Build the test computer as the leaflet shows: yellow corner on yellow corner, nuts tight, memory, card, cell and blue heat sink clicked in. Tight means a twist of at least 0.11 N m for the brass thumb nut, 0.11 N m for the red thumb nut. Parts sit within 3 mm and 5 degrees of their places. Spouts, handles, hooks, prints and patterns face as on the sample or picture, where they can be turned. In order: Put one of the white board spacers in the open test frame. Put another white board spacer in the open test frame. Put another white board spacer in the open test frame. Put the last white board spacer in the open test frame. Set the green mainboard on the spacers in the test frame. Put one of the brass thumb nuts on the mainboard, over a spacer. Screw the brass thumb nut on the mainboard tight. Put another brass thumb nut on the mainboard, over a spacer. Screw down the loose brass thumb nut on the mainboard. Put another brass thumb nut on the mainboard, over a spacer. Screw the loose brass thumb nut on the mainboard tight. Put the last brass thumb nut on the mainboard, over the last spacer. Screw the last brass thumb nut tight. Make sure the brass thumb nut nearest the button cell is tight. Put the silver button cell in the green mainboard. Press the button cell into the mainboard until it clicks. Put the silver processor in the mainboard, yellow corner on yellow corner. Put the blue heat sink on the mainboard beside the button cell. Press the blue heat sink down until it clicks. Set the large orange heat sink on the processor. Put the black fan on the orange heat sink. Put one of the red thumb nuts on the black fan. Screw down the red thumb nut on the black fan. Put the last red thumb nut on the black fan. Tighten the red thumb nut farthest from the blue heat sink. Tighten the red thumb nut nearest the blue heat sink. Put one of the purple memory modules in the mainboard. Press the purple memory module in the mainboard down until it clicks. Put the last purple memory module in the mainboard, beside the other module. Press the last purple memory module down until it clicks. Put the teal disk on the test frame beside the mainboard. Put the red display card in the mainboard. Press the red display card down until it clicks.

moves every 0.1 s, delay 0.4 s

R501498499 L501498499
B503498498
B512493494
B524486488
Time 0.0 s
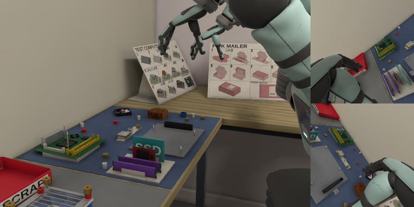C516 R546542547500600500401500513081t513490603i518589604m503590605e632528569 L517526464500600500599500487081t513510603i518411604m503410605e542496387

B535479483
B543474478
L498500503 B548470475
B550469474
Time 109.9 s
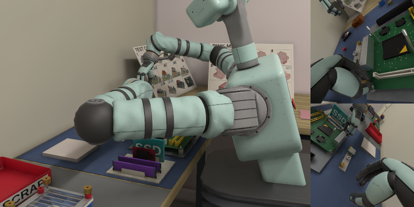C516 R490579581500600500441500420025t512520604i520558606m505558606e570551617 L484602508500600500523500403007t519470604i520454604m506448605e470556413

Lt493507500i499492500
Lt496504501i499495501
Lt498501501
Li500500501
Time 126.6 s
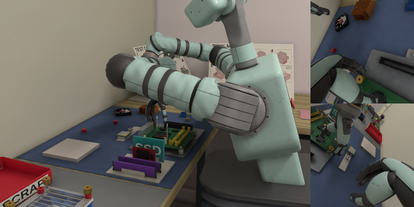C516 R490579582500600500441500420025t512520604i520558606m505558606e571550618 L504600544523594475565466432047t513490605i520432605m505429606e481540469

L517498507
L522498517
L521499517i502507500
L500498510m501505500
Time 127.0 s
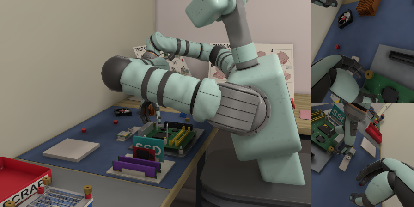C516 R489579581501600500441501420025t512520604i520558606m505558606e570550617 L498600537524594476565466432046t513490605i520431605m505432606e477539463

L478498500i500501500m501507500
L480499484m500502500
L494499474
L508498487m500499500
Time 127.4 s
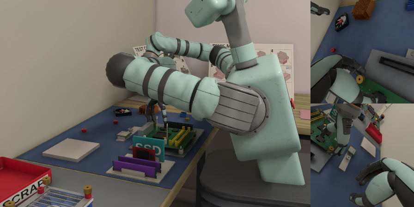C516 R490579582500600500441500420025t512520604i520558606m505558606e571550618 L504600544523594475565466432047t513490605i520432605m505429605e481539469

L517498506
L522499516
L521499517i502507500
L501498510e502510508
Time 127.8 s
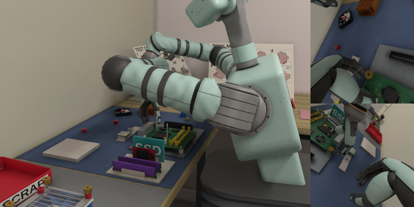C516 R489579581500600500441501420025t512520604i520558606m505558606e570550617 L498600538524594476565466432046t513490605i520431605m505432605e477539463

L479498500i500501500m501507499
L479499484m500502500
L493499474
L508499487
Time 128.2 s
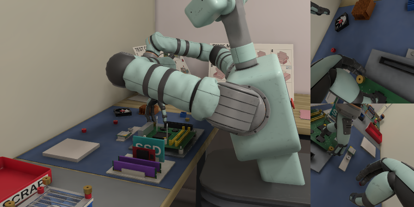C516 R490579582500600500441500420025t512520604i520558606m505558606e571550618 L504600544523594475565466432047t513490605i520432605m505429606e481540469

L517498506
L522498516
L521499517i502507500
L501499510
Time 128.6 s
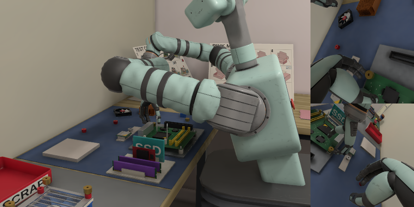C516 R489579581500600501441501420025t512520604i520558606m505558606e570551618 L498600538524594476565466432046t513490605i519430605m505432605e477540463

L479498503i500501500m501506499
L480498499m501502500
L492499499
Lm500499500
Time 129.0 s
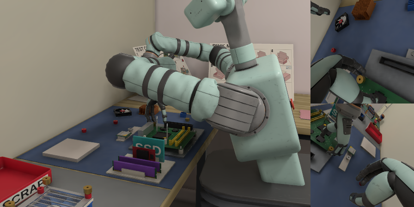C516 R490579582500600500441500420025t512520604i520558606m505558606e571551618 L503600544523594475565466432046t513490605i520432605m505431606e481540469

hold
hold
L501499498
L501499490
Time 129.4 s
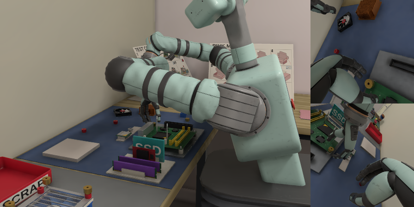C516 R489579581500600500441501420025t512520604i520558606m505558606e570551618 L497600544524594475565466432045t513490605i520432605m506432606e480541468

L502498476
L506498478
L514498497
L520498512
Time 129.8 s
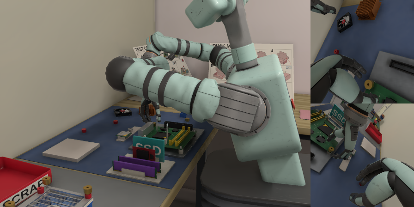C516 R490579581500600500441501420025t512520604i520558606m505558606e570551618 L498600543524594475565466432046t513490605i520432605m505431605e479541467

L524499517i502507500
L513499514i501508500
L488499506i500502500m502508500
L476498492
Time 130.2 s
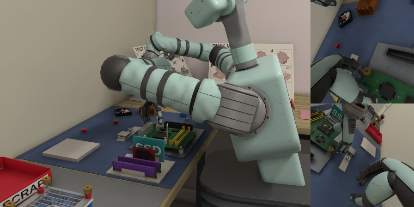C516 R489579581501600500441501419025t512520604i520558606m505558606e570551618 L501600540523594476566466432050t513490605i519426605m504430605e479539466

L485499476i500499500m500501500
L501499478
L513498497
L520498512
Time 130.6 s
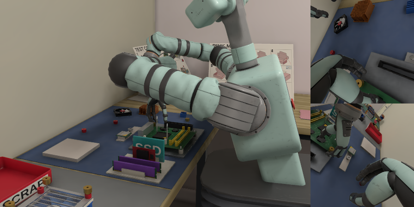C516 R490579581500600500441500420025t512520604i520558606m505558606e570551618 L499600543524594475565466432045t513490605i520433605m505432605e479540467

L525498518i501507501
L513499514i501508501
L488500506i500502500m502508500e498513501
L477498492m501504500
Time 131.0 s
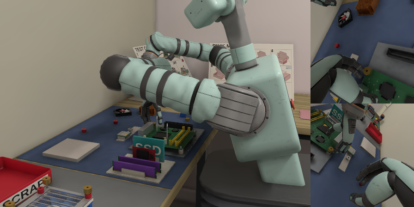C516 R489579581501600500441501419025t512520604i520558606m505558606e570551618 L501600540523594476566466432049t513490605i520426605m504430605e479538466

L486499476m500501500
L501499478i500499500
L513498497
L520498512
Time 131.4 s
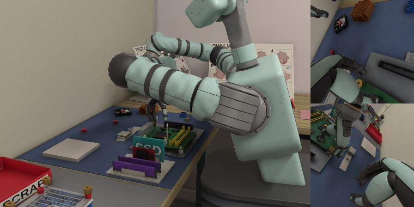C516 R490579582500600500441500420025t512520604i520558606m505558606e570550617 L500600544524594475565466432045t513490605i520433606m505432605e479541467

L524499518i501507500
L513499514i500508500
L489500507i500503500
L477499493i500499500m501504500
